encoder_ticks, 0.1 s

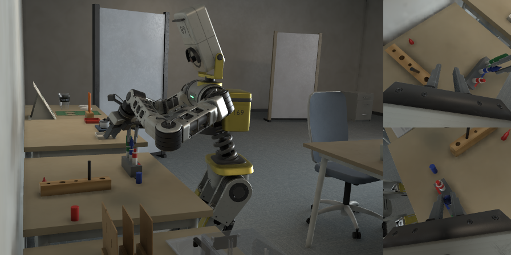R joints 39 58 -43 129 -94 71 -23, 355 -115 141, 10 61 -79, 99 -17 0, 18. L joints 67 43 -62 124 -117 73 28, 448 56 201, 45 -47 -76, -72 -69 0, 30. Torso joints 402. Base. Camera 447 1745 547, -19 -97 -18, -98 18 4
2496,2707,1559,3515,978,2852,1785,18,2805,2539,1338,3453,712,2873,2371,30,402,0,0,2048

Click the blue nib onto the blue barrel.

2485,2706,1553,3509,967,2843,1776,0,2805,2539,1338,3453,712,2873,2371,30,402,0,0,2048
